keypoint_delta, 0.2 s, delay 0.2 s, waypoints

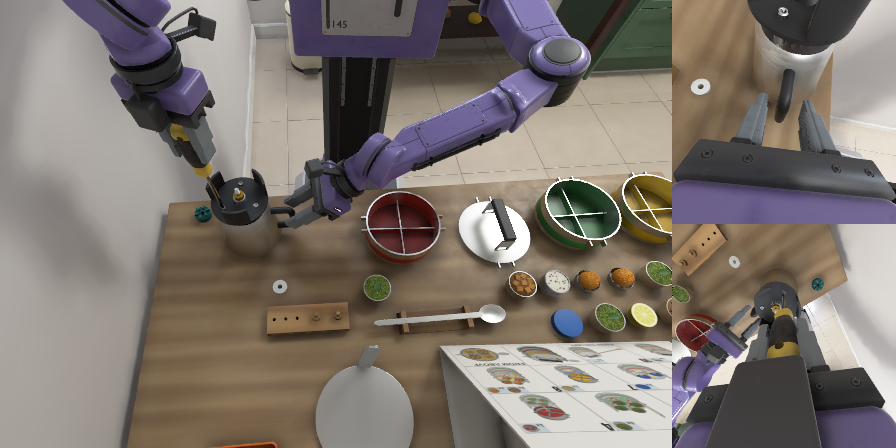R -200 390 347, 1 100 0, -95 1 31, 33. L -79 608 376, -76 64 -9, -12 0 99, 40. Base. Camera 674, 1 87 50, 100 -1 0

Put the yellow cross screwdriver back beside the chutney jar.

R518450509488500505505499494 L543440501476462510470465509 B500500500
